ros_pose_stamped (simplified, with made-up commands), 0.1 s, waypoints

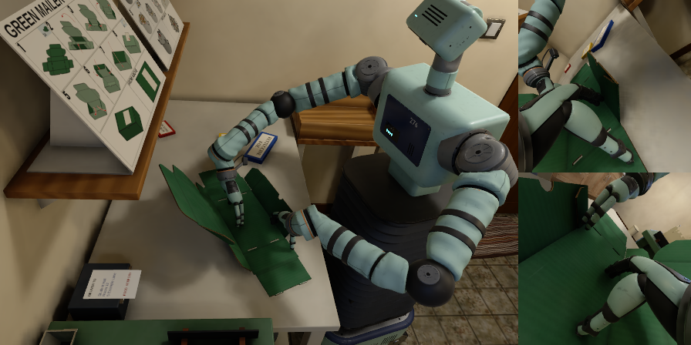R 550 -93 12, 1 3 -100, -8 100 3, 81, tips 13 -11 102, 18 90 104, 4 90 105. L 432 34 22, 2 -8 -100, -16 98 -8, 81, tips 13 11 103, 16 -89 104, 3 -91 105. Base. Camera 776 648 824, -29 -72 -64, -95 31 8
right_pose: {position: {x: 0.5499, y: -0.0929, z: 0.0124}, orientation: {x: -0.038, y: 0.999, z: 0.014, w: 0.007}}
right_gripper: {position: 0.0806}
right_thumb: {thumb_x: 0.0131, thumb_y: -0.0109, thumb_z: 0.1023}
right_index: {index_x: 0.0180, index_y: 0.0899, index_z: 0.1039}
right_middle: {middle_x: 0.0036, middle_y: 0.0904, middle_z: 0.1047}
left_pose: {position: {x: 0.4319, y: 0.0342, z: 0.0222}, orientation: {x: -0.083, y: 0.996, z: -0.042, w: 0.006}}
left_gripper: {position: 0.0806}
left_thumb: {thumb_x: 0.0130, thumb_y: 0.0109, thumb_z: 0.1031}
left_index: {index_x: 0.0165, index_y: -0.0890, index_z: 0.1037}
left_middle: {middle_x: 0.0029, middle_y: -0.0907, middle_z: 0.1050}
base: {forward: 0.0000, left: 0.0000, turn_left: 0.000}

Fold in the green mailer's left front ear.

right_pose: {position: {x: 0.5478, y: -0.0951, z: -0.0014}, orientation: {x: -0.041, y: 0.999, z: 0.000, w: 0.003}}
right_gripper: {position: 0.0745}
right_thumb: {thumb_x: 0.0122, thumb_y: -0.0059, thumb_z: 0.1033}
right_index: {index_x: 0.0182, index_y: 0.0892, index_z: 0.1036}
right_middle: {middle_x: 0.0044, middle_y: 0.0803, middle_z: 0.1079}
left_pose: {position: {x: 0.4503, y: 0.0552, z: 0.0484}, orientation: {x: -0.081, y: 0.996, z: -0.041, w: 0.005}}
left_thumb: {thumb_x: 0.0131, thumb_y: 0.0108, thumb_z: 0.1033}
left_index: {index_x: 0.0184, index_y: -0.0903, index_z: 0.1033}
left_middle: {middle_x: 0.0028, middle_y: -0.0902, middle_z: 0.1048}
base: {forward: -0.0006, left: -0.0002, turn_left: 0.000}
